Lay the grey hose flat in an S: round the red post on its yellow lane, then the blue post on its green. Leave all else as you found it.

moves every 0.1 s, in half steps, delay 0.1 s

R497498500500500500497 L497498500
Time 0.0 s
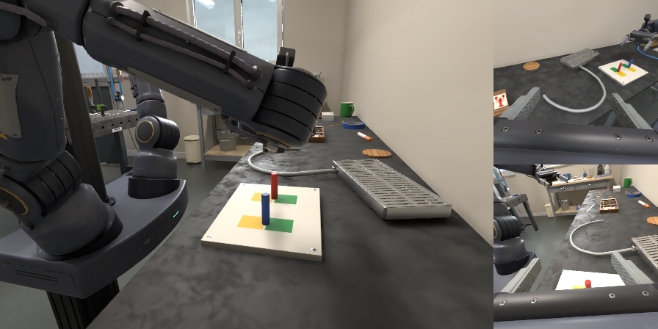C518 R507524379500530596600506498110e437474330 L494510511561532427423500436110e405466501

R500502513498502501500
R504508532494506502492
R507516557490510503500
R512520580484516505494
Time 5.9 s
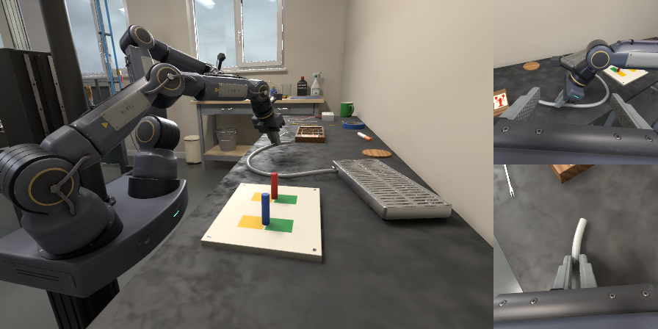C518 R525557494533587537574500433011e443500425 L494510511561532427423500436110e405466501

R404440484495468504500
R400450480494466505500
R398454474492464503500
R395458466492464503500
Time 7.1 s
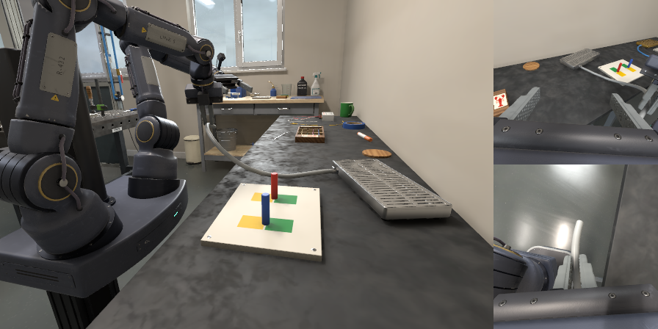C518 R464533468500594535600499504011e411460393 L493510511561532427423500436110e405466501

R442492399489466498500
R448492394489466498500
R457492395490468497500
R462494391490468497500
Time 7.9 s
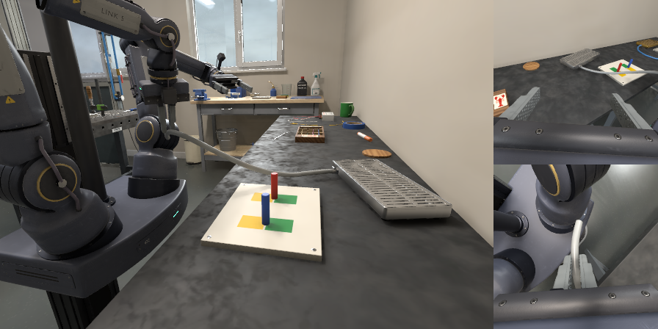C518 R444531426490597521587498549011e398456355 L493510511561532427423500436110e405466501

R491526397499464506500
R496544404500464507500
R500558410500464507500
R505568416502462509500
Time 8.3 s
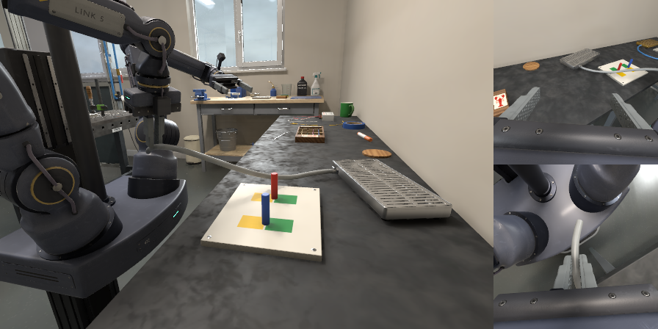C518 R442535403482597517570501571011e394458344 L493510511561532427423500436110e405466501

R508572417502462509500
R511568424503464508500e534492532
R515562426503464508500
R517550430502462506500
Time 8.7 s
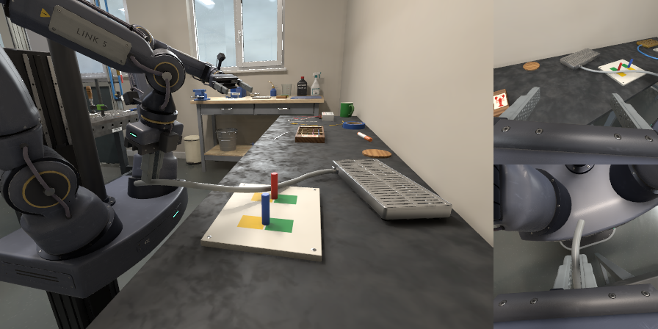C518 R443552383470594512544503590011e399457348 L493510511561532427423500436110e405466501

R519538428500462507500
R522520429499462506500
R524506432500462503500
R527500435497462500500
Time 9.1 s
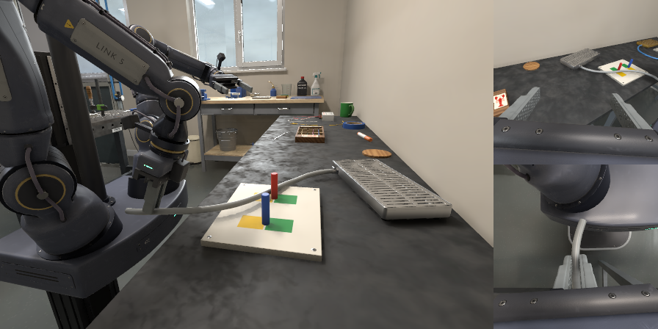C518 R447560370462593505521504598011e410457354 L493510511561532427423500436110e405466501

R528500437496462498500
R530500440495462496500
R533498441495460494500
R537498445496462491500
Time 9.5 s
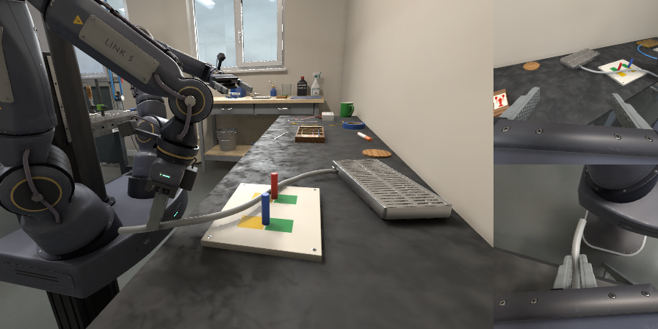C518 R454561354463592491489506599011e414458354 L493510511561532427423500436110e405466501

R540500450494462489500
R543500458495464486500
R547498463496464485500
R549492469497466482500
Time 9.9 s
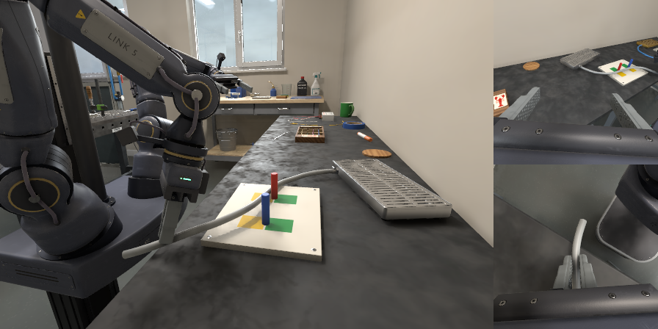C518 R461561344472594480465510593011e415458352 L493510511561532427423500436110e405466501

R553484473497468480500
R557470480497468480500
R562458483497468480500
R574452485500466480500
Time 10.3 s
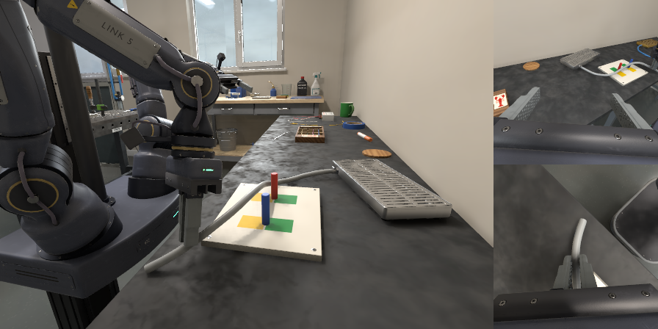C518 R474557337493596473443519580011e413458350 L493510511561532427423500436110e405466501

R583458488500466483500
R597472490498466487500e539504516
R604490492497466492500
R607496493496468498500
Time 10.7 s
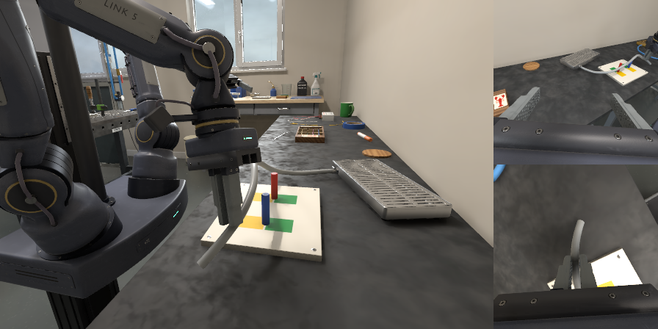C518 R492549334512595473427527563011e415458350 L493509511561532427423500436110e405466501

R600500493497472502500
R576500495498480501500
R552500496498486501500
R528498497
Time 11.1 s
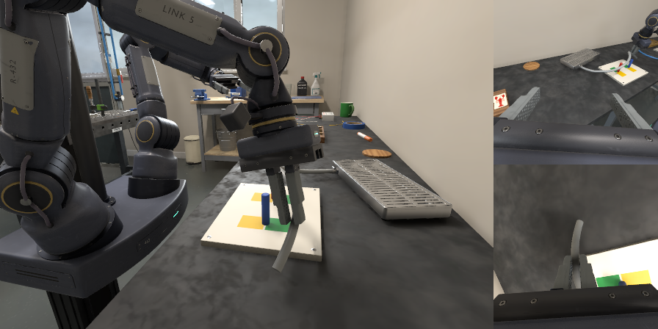C518 R513549333517595474416527546011e431463353 L494510511561532427423500436110e405466501

hold
hold
hold
hold
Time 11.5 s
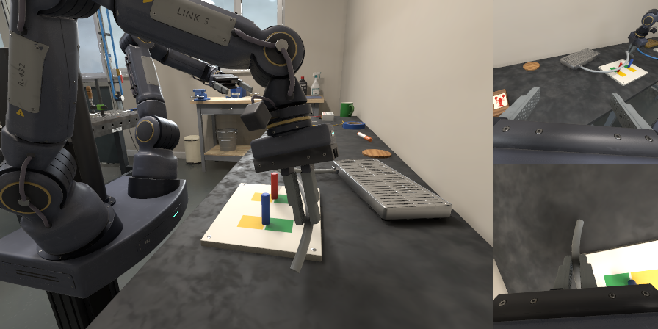C518 R517549333517595474414527543011e434464353 L494510511561532427423500436110e405466501

R497498500500500500500
R499502498497498502500
R500506497492498509500
R501512494486496515500
R501516494481494522500
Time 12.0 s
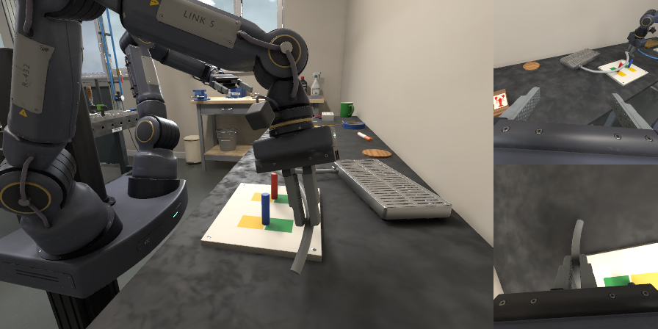C518 R517549333515595471413526541011e436465354 L493510511561532427423500436110e405466501

R503516490476494525500
R504514489475494524500
R505514486474494525500
R505512484475496526500
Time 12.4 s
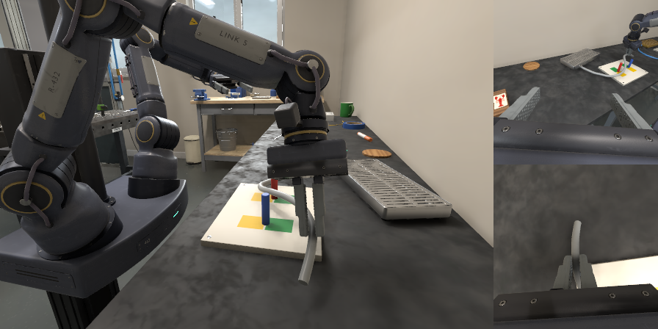C518 R518553331499589455407515533011e446470360 L494510511561532427423500436110e405466501

R502512479475498526500
R496512475476500525500
R485508469480506527500
R469504461485516526500
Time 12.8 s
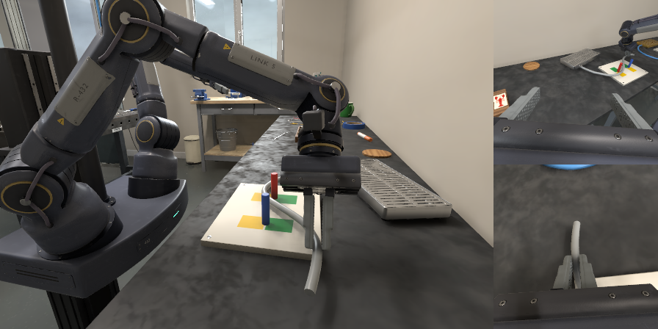C518 R519556326482578440405502530011e456478366 L494510511561532427423500436110e405466501

R453500460491524522500
R441500467498530514500
R435498476502534509500
R433500487502536506500
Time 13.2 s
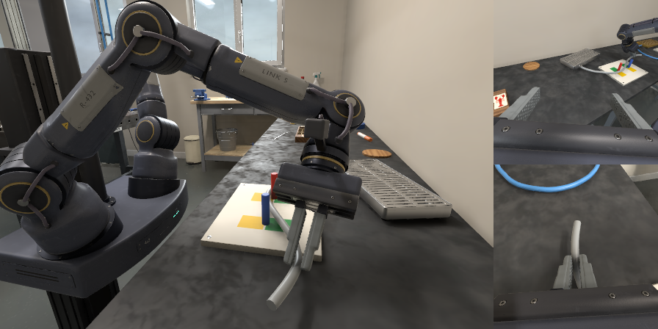C518 R508556319460571441412490547011e461483365 L494510511561532427423500436110e405466501

R436502498504536502500
R438506507505536496500e486486491
R446508511507534490500
R455512513510528483500
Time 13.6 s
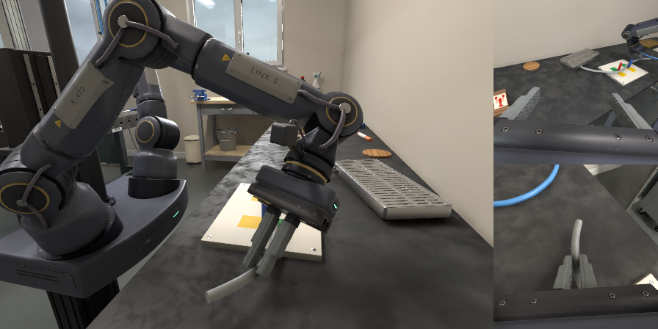C518 R497557320448572455426488566011e459481362 L494510511561532427423500436110e405466501

R467516512512524476500
R476516511513518473500
R483514510512514476500
R488512507510510480500
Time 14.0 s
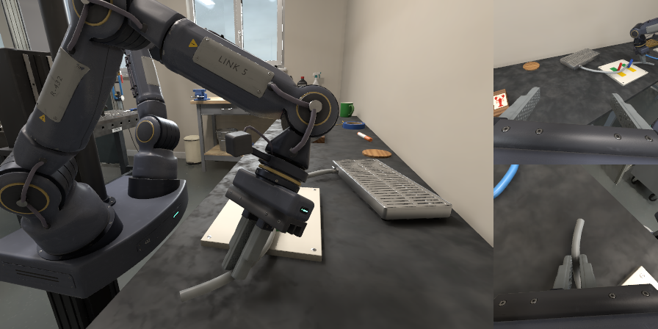C518 R489561323455585472438493578011e451474358 L494510511561532427423500436110e405466501

R492508503505506486500
hold
hold
hold
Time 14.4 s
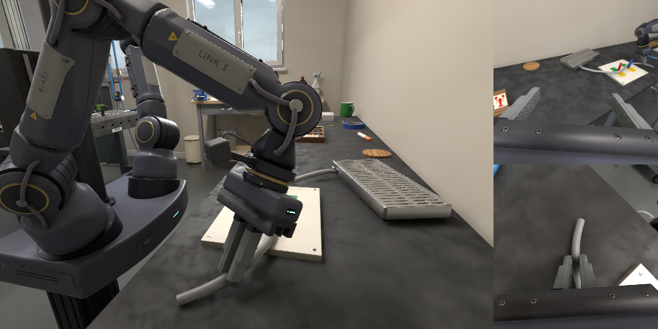C518 R488562324461589476440495580011e446471356 L494510511561532427423500436110e405466501

R497500500502500499523
hold
hold
hold
hold
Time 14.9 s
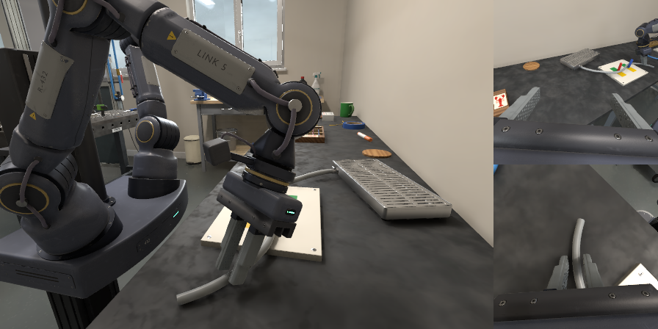C518 R488562324461589477440495580030e446471355 L494510511561532427423500436110e405466501

hold
R499488498500500500506
R499468498
R496444501500500497513
